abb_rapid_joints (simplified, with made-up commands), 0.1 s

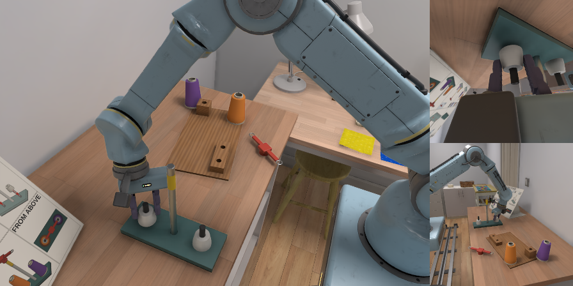R joints -2 52 14 95 -4 52 40, 562 157 47, -22 26 -94, -76 -65 0, 34. Torso joints 512. Camera 279 464 587, 28 -70 -65, -91 -41 6
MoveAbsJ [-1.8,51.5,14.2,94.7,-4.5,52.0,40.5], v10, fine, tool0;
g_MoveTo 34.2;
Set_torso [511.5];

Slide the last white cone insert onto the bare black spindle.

MoveAbsJ [-1.9,52.2,14.1,94.6,-4.3,51.3,40.6], v60, fine, tool0;
g_MoveTo 30.4;
